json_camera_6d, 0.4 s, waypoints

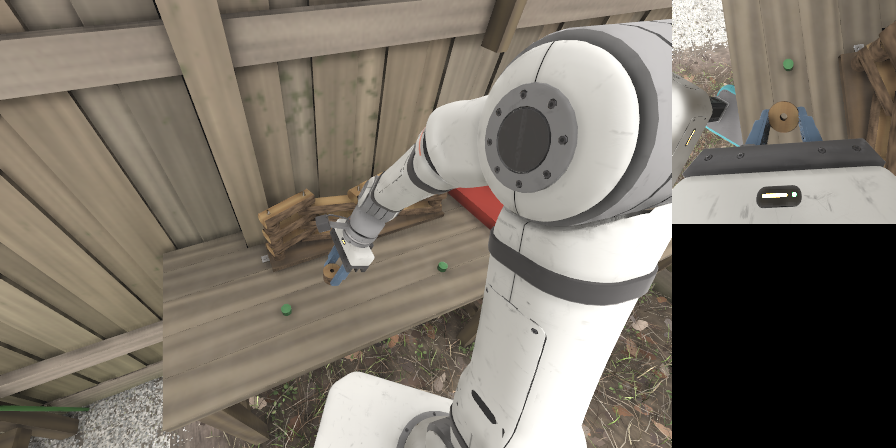R -7 112 656, -40 71 58, -32 -70 63, 38. Base. Head 16 48. Camera 713, 0 -67 -74
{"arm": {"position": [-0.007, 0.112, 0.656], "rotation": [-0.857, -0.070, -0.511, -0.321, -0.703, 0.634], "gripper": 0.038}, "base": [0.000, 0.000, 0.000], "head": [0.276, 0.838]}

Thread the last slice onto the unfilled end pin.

{"arm": {"position": [0.065, 0.041, 0.687], "rotation": [-0.886, -0.139, -0.443, -0.213, -0.727, 0.653], "gripper": 0.027}, "base": [0.000, 0.000, 0.000], "head": [0.274, 0.838]}
